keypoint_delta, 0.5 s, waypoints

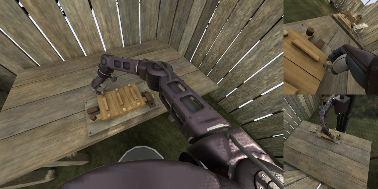R -238 456 340, 0 100 0, -91 0 -41, 11, tips 13 27 104, 20 51 106, 5 51 105, -8 35 51, -18 34 46. Base. Camera 536, 0 82 58, 100 0 0

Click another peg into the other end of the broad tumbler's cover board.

R501507500490499496511499505t501510497i499495498m499495498r500500500l500500500 B500500500
